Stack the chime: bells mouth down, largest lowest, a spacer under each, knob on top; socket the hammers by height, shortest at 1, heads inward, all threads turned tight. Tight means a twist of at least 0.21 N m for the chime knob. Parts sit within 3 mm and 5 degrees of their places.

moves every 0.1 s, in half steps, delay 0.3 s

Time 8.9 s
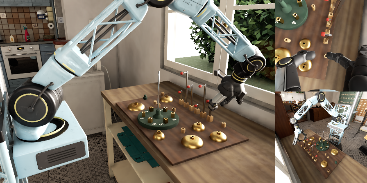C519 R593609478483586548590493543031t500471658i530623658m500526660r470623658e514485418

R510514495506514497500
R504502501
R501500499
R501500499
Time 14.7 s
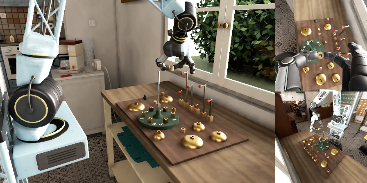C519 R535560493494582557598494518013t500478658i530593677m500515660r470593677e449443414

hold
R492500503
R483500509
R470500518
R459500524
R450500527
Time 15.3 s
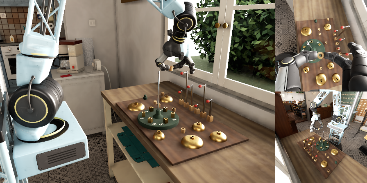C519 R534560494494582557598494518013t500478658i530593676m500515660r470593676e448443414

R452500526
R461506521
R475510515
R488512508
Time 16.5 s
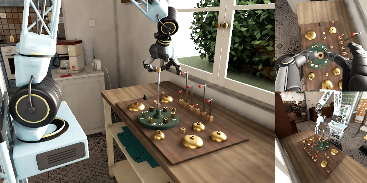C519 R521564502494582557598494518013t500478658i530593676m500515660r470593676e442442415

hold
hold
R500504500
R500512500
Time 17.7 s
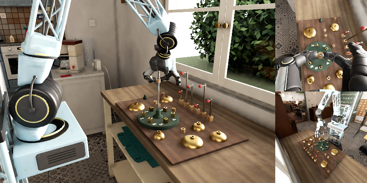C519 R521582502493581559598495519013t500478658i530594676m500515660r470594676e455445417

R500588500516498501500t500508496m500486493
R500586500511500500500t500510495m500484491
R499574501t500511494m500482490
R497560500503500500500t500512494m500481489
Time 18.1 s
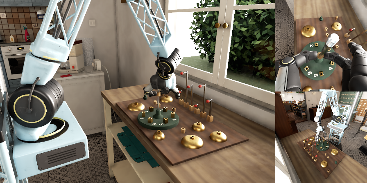C519 R521599502492573568598493519013t500479658i530594676m500515660r470594676e475454415

R499542501t500513493m500480488
R500528500t500511495m500482490
R500514500t500512493m500480488e510508509
R500508500t500511494m500482490e502502515
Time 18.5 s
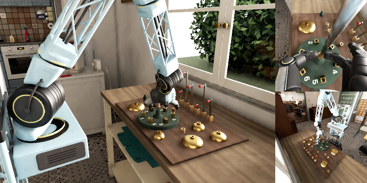C519 R521612502492571570598493519012t500479657i530594676m500515660r470594676e488462413

Rt500507497i500498501m500487494r500498501e499500513
Rt500506497m500489495
Rt500507497i500499500m500487494r500499500
Rt500509495i500501500m500485492r500501500
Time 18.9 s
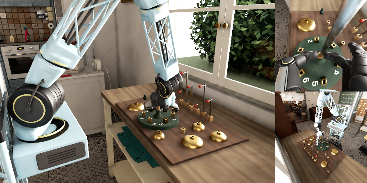C519 R521614502492571570598493519012t500479657i530594677m500515660r470594677e490463415

Rt500510495m500483491
Rt500511494m500481489
Rt500512493m500480488
Rt500506497m500489495
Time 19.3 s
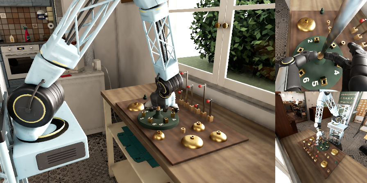C519 R521614502492571570598493519012t500479657i530594677m500515660r470594677e489463415

Rt500500501m500500501
R500500497t500499500
Rt500499500m500500499
Rm500500499
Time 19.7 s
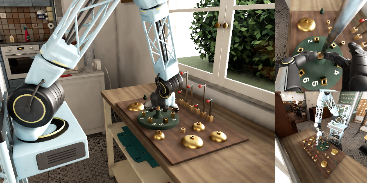C519 R521614502492571570598493519013t500478658i530594677m500515660r470594677e489463415

Rt500499499m500500499
Rt500495500i500502499m500504499r500502499
R500500500t500491500i500516491m500511499r500516491
Rt500493500i500517491r500517491
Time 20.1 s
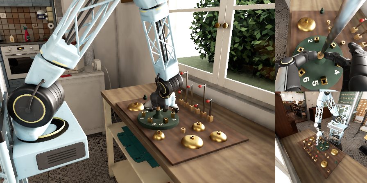C519 R521614502492571570598493519017t500477658i530594677m500517660r470594677e490463415

Rt500497500i500516490m500506500r500516490
Rt500506500i500518486m500498501r500518486
R501496499i500514489m500496501r500514489
R501490493m500496500
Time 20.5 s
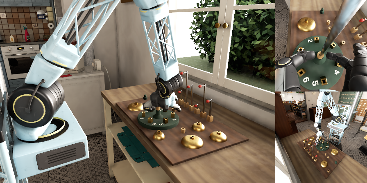C519 R521614502492571570598493519033t500470657i530611668m500527659r470611668e490463415

R503478481t500503499i500502498m500497498r500502498
R506464470500498500500t500499500i500500499m500499500r500500499
R507438469501494501500t500498500i500500499m500499500r500500499
R506414476501488501500t500501499i500498502m500494498r500498502
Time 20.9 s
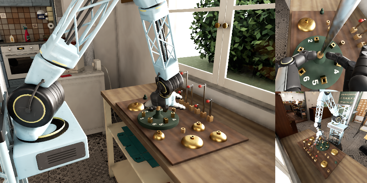C519 R521612500492571570598493519023t500476657i530624657m500523659r470624657e488461414

R505392486501482501500t500501500i500501500m500499500r500501500
R505382494500478503500t500502500i500500501m500498500r500500501
R504376498502478504500t500500501i500501499m500503502r500501499
R504374501502478504500m500502501
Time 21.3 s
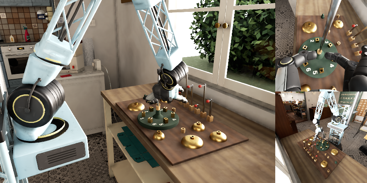C519 R523596495487570570596493525020t500476657i530624658m500519658r470624658e475453412

R500376506500476503500
R495388514499472501500
R482422538493468499500
R467458562487462496500
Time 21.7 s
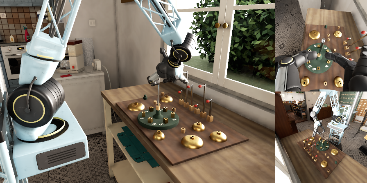C519 R523574495477569568593494537021t500476658i530624657m500521660r470624657e464448412

R451490588481456491500
R443512597480454487500
R442532599481452485500
R447550593485450486500
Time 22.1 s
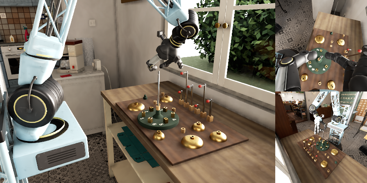C519 R517561505462576553579496562022t500476658i530625657m500521660r470625657e460447417

R459572579491450492500
R467590568496450496500
R474604558499448499500
R477608555500448503500
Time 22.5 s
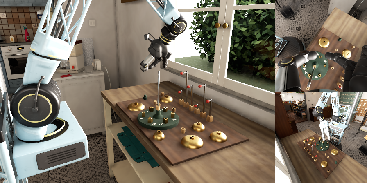C519 R506571523455584530553498585022t500476658i530625657m500521660r470625657e470453430

R479610552500450503500
R481610550500450503500
R479606549500452503500
R481600545500456503500
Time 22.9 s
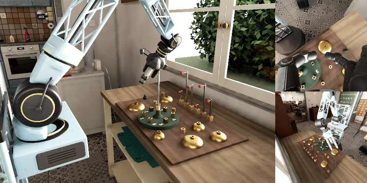C519 R501592534446583511519499598022t500476658i530625657m500521660r470625657e487468446

R486578533499466501500
R491550522500476500500
R496524513500488500500
R497512506500494500500
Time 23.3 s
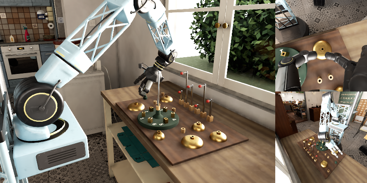C519 R497612542443582493488500599022t500476658i530625657m500521660r470625657e498486463

R499506501
hold
R501500499
hold
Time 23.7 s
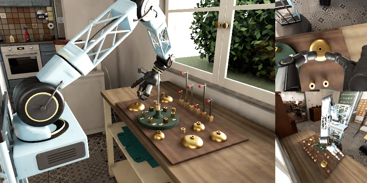C519 R497615544443582489481500598022t500476658i530625657m500521660r470625657e499490466

R500500500
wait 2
R494508497
R487516496
R480526495
R480530495
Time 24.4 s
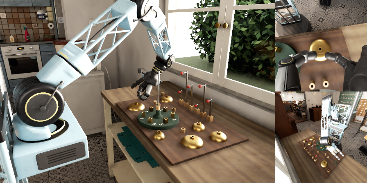C519 R497616544443582489482500598022t500476658i530625657m500521660r470625657e499490466

R483526495
R489516498
R493508499
hold
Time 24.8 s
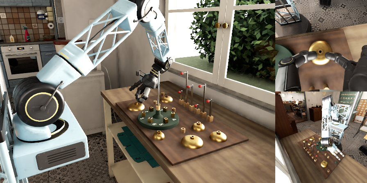C519 R493621543443582489482500598022t500476658i530625657m500521660r470625657e499491467

hold
R500500500
hold
hold
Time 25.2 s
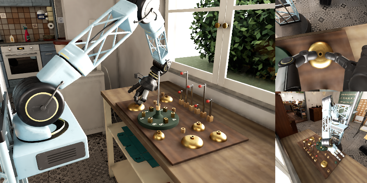C519 R492623543443582489482500598022t500476658i530625657m500521660r470625657e499492468

R500500500t500504500m500497500
R500502500t500505500m500495500
Rt500505500
Rt500504500m500495500
Rt500498500m500495500
Rm500495500
Rt500499500m500499500
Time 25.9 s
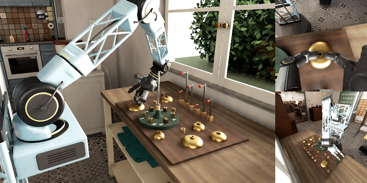C519 R492623543443582489482500598013t500480658i530625657m500517660r470625657e499492468

Rt500503499i500498501m500497498r500498501
Rt500507497i500493506m500493495r500493506
Rt500509496i500493506m500488493r500493506
Rt500509496i500492506m500487493r500492506
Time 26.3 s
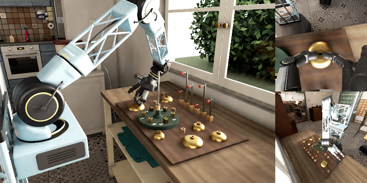C519 R492623543443582489482500598010t500480658i530624657m500513660r470624657e499492468

R500498500t500509495i500492506r500492506
R500496500i500492506m500486492r500492506
R500494500t500509495i500492505r500492505
R500492500i500492505r500492505
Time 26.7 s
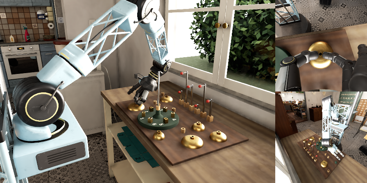C519 R492623543443582489482500598010t500481658i530616664m500514660r470616664e499492468

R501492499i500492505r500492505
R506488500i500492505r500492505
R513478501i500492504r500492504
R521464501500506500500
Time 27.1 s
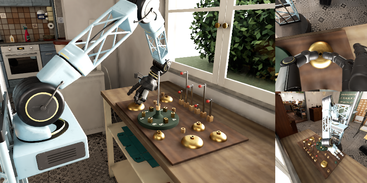C519 R492622543443582489482500598010t500480659i530605671m500514660r470605671e499491467

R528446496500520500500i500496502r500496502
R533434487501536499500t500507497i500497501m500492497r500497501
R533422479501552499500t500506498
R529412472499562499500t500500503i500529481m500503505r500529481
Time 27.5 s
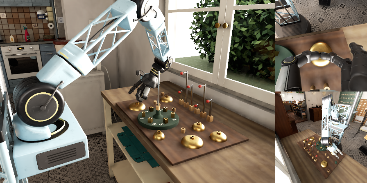C519 R495615543443582492487500599000t500486655i530597675m500505655r470597675e498488464

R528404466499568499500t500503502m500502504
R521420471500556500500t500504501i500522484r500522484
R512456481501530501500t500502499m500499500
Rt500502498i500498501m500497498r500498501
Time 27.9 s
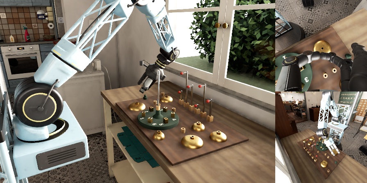C519 R502599538446583515527501596000t500486658i530618663m500507659r470618663e491472449

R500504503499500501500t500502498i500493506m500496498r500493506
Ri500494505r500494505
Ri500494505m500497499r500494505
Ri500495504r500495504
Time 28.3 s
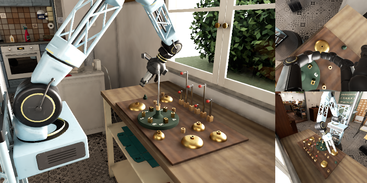C519 R503593536448583522540500592000t500487658i530621660m500507659r470621660e487467444

R499504501500494500500t500498499i500500501m500503500r500500501
R496512504500488500500t500492500i500506495m500511501r500506495
R491524510500478500500t500490500i500509492m500514500r500509492
R488532513500470500500t500491500m500511501
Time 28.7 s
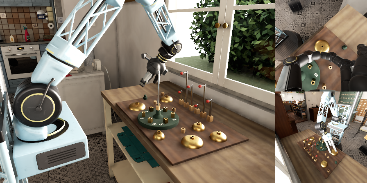C519 R503593536448583521539501592000t500487658i530615665m500507659r470615665e488468444

R484540518500464500500
R487546520500462500500
R487550520500460500500t500499500m500501500
R489554520500462500500
